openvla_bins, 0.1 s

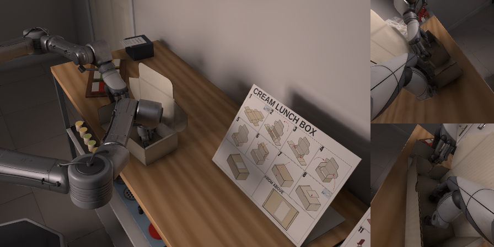R -146 68 1400, 0 80 60, -18 -59 78, 45, tips 14 20 134, 25 81 135, 6 82 135, -11 82 131. L -266 -58 1522, 2 82 58, -66 -42 62, 13, tips 17 -38 132, 24 -67 134, 7 -69 134, -11 -69 131. Base. Camera 920, 0 -80 -60

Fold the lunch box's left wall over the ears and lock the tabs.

128 128 128 128 128 128 101 128 129 128 128 128 128 128 128 128 128 128 128 128 127 128 129 129 128 7 128 127 127 128 128 128 128 128 128 128 128 128 128 128 128
